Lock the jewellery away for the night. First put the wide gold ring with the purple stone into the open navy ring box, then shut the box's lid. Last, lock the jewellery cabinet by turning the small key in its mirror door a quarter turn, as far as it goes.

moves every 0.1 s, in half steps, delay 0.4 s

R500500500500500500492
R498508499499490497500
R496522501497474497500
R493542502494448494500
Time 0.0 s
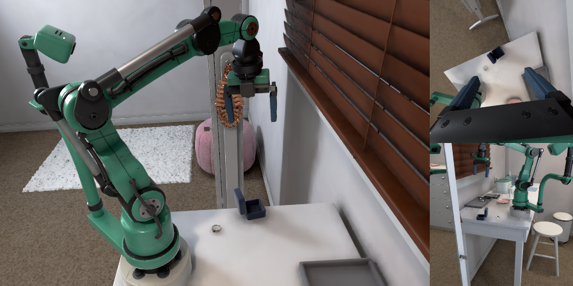C531 R516577399509599506598492481076

R491558503491426490500
R489568502487412487500
R489572502487408487500
R489572502486408487500
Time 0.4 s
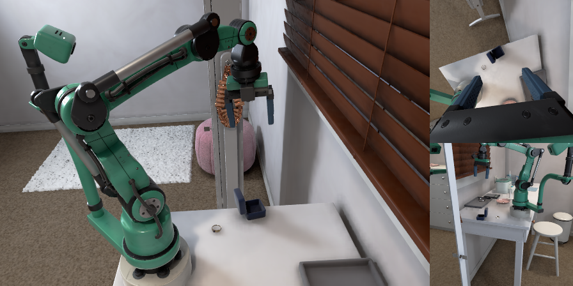C531 R515582400510599506599490500068

R489572502485408489500
R489572502483408488500
R489572502483406488500
R489570502481408487500
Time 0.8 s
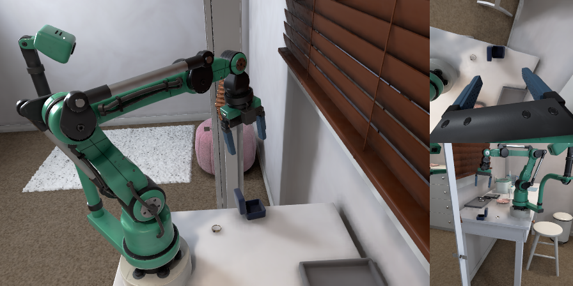C531 R513597400516599505578484560068

R489568502481408487500
R491558501482422490500
R494544500485442493500
R496526501491464495500
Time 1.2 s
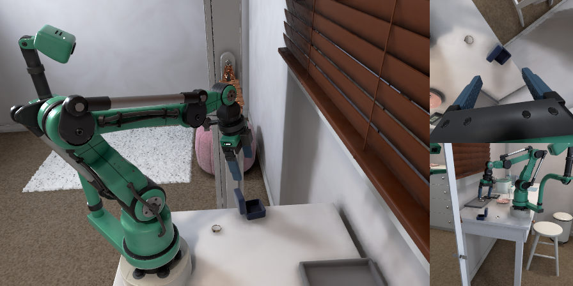C531 R511612401521598505523490597068

R498512499
R500502500
hold
hold
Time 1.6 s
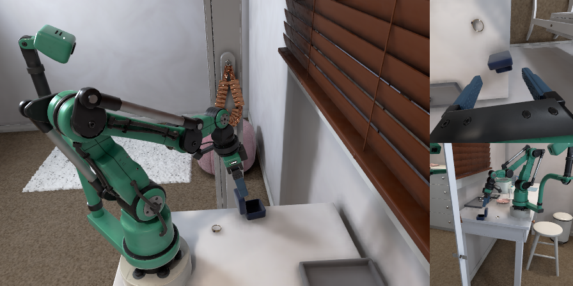C531 R509621401525597506479500598068

hold
hold
hold
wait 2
R500514500
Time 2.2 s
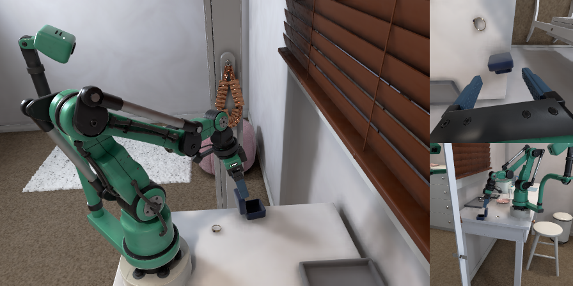C531 R509622401525597506477500597068

R500528500
R500538500
R500540500
R500538500
R500532500
R500518500
hold
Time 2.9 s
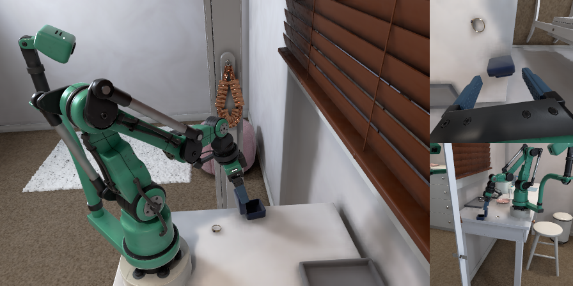C531 R509628401525597506477500597068

hold
R500500500500500500478
hold
hold
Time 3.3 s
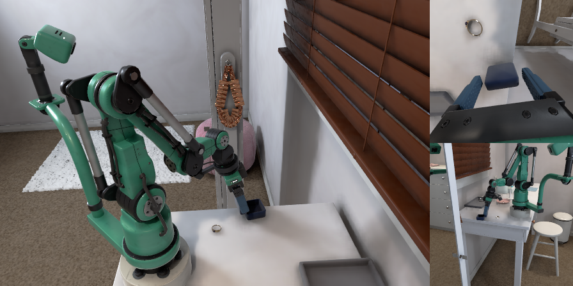C531 R509633401525597506477500597068

hold
R500500500500500500494
hold
hold
R500484500
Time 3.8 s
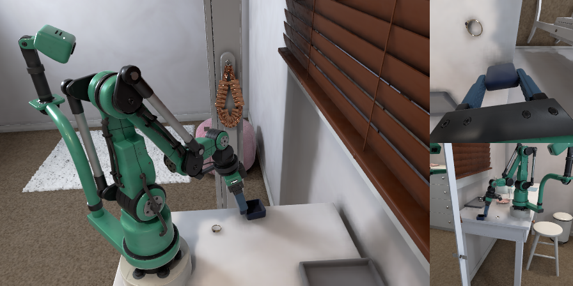C531 R509633401525597506477500597050

R497470501500504500500
R489466502503526505500
R478472503506550513500
R469486504507572517500
R462498506505588516500
R460504506503596516500
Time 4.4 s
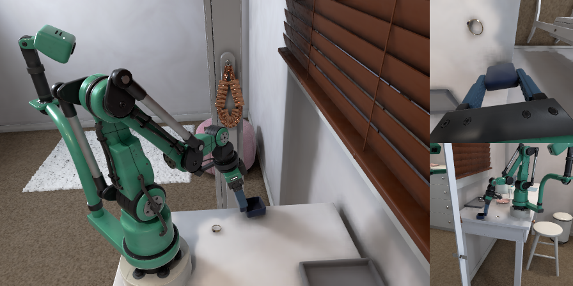C531 R509629401525597505480500598050

R459502503500598513500
R460502501496600511500
R460500499493598508500
R460498499489600502500
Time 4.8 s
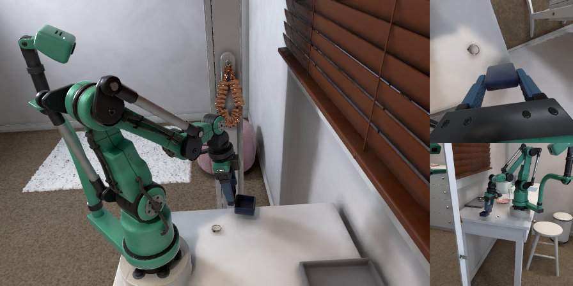C531 R502626402515599498533496594050

R461496497485598499500
R461496495482598496500
R464498494483590494500
R476512496485564493500
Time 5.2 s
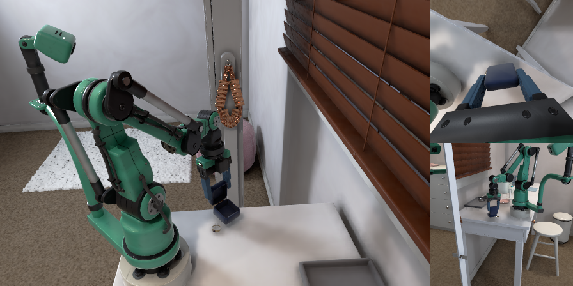C531 R494627402504599488586503551050

R486528497491538495500
R494534500496516499500
R498530499
R500516500
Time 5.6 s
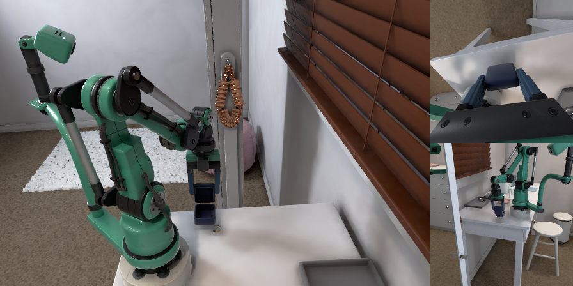C531 R486626401495597477599502487050

hold
hold
hold
hold
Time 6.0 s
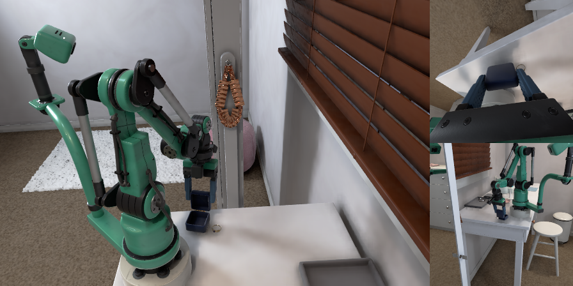C531 R485633401494597475597500476050

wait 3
R515500499500502500500
R529500495500506500500
R541500493500512500500
R543500491500514500500
R545500492500516500500
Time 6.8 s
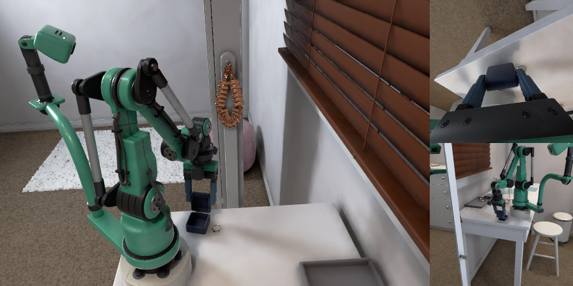C531 R486633401494597475597500476050

R546500490499518497500
R544500488499516497500
R545500486500516500500
R545500486500518500500
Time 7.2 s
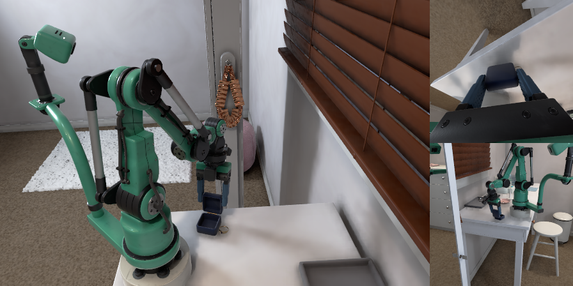C531 R494633399491597476594501467050

R543500485500518500500
R544500483500516500500
R542500482500516500500
R541500480498516499500
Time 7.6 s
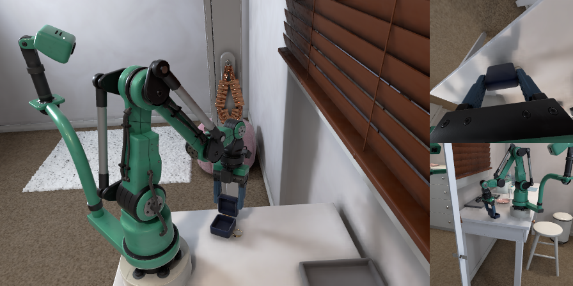C531 R504633397488597477589500455050

R541500480500516500500
R536500481501516498500
R529500482501514498500
R516500489
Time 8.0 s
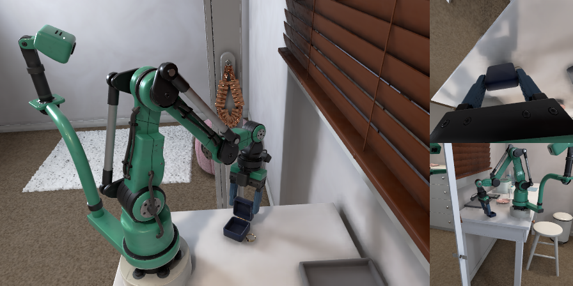C531 R512633393485596478583500445050

R508500496
hold
hold
hold
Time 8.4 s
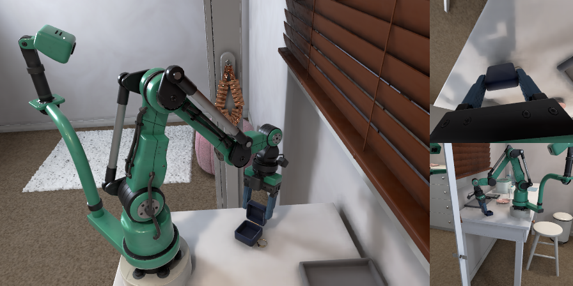C531 R519633389484597480578500437050

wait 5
R497482503
R494464506500496500500
R490458511504474501500
R487464513510446501500
R487482513516420501500
